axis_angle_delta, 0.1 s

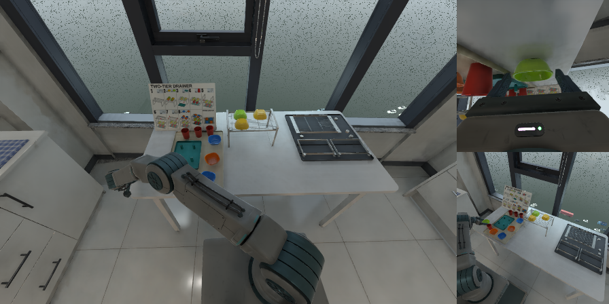R 556 533 38, 68 -18 -71, 26 96 0, 94. Base. Camera 2 146 791, 66 -4 -75, -6 -100 0

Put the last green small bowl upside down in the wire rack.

position: 0.1 -0.1 -0.3; rotation: 0.55 0.03 0.84 0.1
base: 0.0 0.0 0.0
